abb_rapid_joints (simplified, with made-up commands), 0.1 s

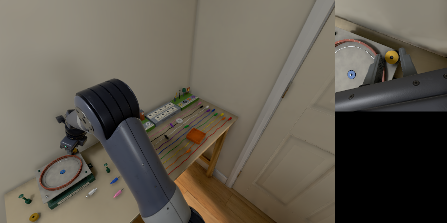R joints -8 37 81 22 39 -46, 617 135 870, 37 30 -88, 63 -78 0, 32. Torso joints 390. Base. Camera 6 97 1428, 59 -52 -62, -66 -75 0
MoveAbsJ [-8.2,37.5,80.6,22.5,39.4,-45.6], v10, fine, tool0;
g_MoveTo 31.5;
Set_torso [390.0];
Set_base [0.0,0.0,0.0];

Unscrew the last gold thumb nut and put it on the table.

MoveAbsJ [-11.9,36.0,82.8,8.3,33.7,-15.4], v600, fine, tool0;
Set_base [0.0,0.2,0.0];
